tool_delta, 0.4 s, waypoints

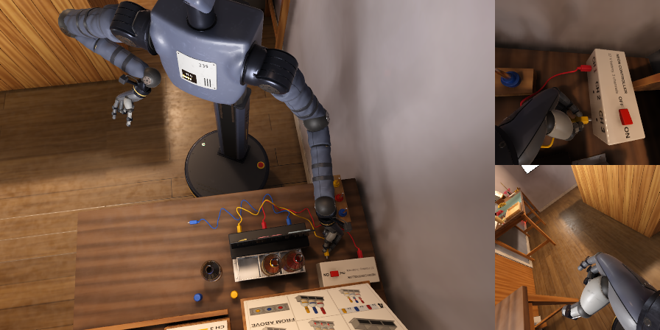R -480 1186 632, -26 57 -78, -78 35 51, 53, tips 15 0 124, 15 93 125, 6 43 74, -10 40 66, -22 39 59. L 333 1309 142, -27 62 -74, -79 -57 -20, 0, tips 11 -37 124, 16 -59 126, 7 -45 63, -10 -43 56, -22 -41 51. Base. Camera 1350, 2 94 35, 100 -2 0

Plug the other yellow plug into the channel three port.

R500499499500500500499t500500500i500500500r500500499l500500500 L506505504505501495500t508470486i506532484m500500500r500500500l501501501 B500500499
